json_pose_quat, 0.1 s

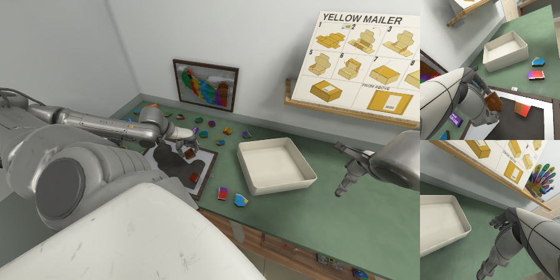R 561 -24 273, 0 0 -100, 100 0 0, 104, tips 9 -10 133, 25 112 135, 7 113 135, -11 113 131. L 308 452 140, -3 -12 -99, -97 25 0, 26, tips 14 -21 134, 16 -79 136, 7 -48 70, -11 -46 62. Base. Head 50 47. Camera 104 64 688, 44 52 -73, 77 -64 0
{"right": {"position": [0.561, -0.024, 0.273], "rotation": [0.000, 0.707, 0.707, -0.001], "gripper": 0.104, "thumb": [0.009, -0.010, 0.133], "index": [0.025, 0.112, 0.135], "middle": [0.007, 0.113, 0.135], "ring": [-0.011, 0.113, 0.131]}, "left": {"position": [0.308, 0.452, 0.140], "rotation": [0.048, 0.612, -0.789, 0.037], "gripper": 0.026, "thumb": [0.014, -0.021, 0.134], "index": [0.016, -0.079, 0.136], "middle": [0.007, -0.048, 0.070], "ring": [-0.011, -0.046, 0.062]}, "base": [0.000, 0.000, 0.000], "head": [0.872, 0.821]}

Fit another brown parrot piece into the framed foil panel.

{"right": {"position": [0.562, -0.025, 0.273]}, "left": {"position": [0.315, 0.454, 0.134], "rotation": [0.049, 0.601, -0.797, 0.036], "gripper": 0.011, "thumb": [0.014, -0.029, 0.133], "index": [0.017, -0.072, 0.134], "ring": [-0.011, -0.045, 0.063]}}
